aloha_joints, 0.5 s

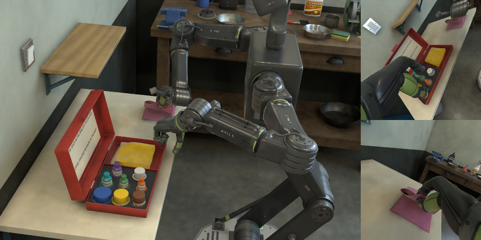R joints 91 12 -125 107 -116 115 7, 437 -171 896, 38 -29 -88, 10 -93 35, 0, tips 16 43 122, 23 57 124, 5 54 124, -11 43 56, -22 42 51. L joints 86 105 -78 130 107 -55 -16, 338 339 1054, 8 -6 -100, -78 62 -10, 40, tips 15 -19 124, 23 -74 125, 6 -75 125, -10 -40 66, -21 -39 60. Torso joints 440. Base. Camera 210 1626 1965, 6 -84 -53, -99 -10 5
[1.507, 1.828, -1.359, 2.263, 1.866, -0.956, -0.287, 0.42, 0.015, -0.019, 0.124, 0.023, -0.074, 0.125, 0.006, -0.075, 0.125, -0.010, -0.040, 0.066, -0.021, -0.039, 0.060, 1.581, 0.202, -2.176, 1.866, -2.030, 2.015, 0.126, 0.00, 0.016, 0.043, 0.122, 0.023, 0.057, 0.124, 0.005, 0.054, 0.124, -0.011, 0.043, 0.056, -0.022, 0.042, 0.051, 0.440, 0.000, 0.000, 0.000]

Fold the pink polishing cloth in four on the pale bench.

[1.507, 1.828, -1.359, 2.263, 1.866, -0.956, -0.287, 0.42, 0.015, -0.019, 0.125, 0.023, -0.073, 0.125, 0.006, -0.075, 0.125, -0.010, -0.040, 0.066, -0.021, -0.039, 0.059, 1.547, 0.160, -2.182, 1.818, -2.033, 2.018, 0.136, 0.00, 0.017, 0.052, 0.118, 0.022, 0.052, 0.123, 0.006, 0.050, 0.122, -0.010, 0.042, 0.057, -0.021, 0.042, 0.051, 0.440, 0.000, 0.000, 0.000]
